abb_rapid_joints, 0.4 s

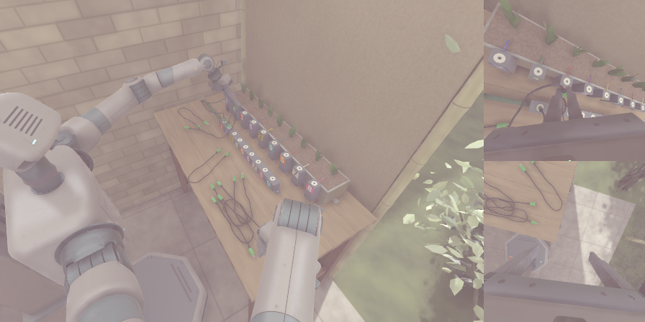R joints -4 115 15 124 -63 84 -143, 406 -445 259, 0 0 -100, 0 -100 0, 128. L joints 84 42 -70 60 -89 73 36, 840 360 159, 40 -33 -86, 26 -85 45, 12. Torso joints 634. Base. Camera 215 -557 885, 40 56 -73, 80 -59 -1
T_ROB_R: MoveAbsJ [-4.2,115.3,15.5,123.7,-63.2,84.4,-143.3], vmax, fine, tool0;
T_ROB_R: g_MoveTo 128.0;
T_ROB_L: MoveAbsJ [83.8,42.3,-69.9,60.1,-89.4,72.8,36.0], vmax, fine, tool0;
T_ROB_L: g_MoveTo 12.4;
Set_torso [633.6];
Set_base [0.0,0.0,0.0];

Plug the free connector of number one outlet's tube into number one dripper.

T_ROB_L: MoveAbsJ [77.3,41.4,-62.6,56.2,-82.7,64.3,-21.2], vmax, fine, tool0;
T_ROB_L: g_MoveTo 0.3;
Set_base [-0.1,0.1,0.0];
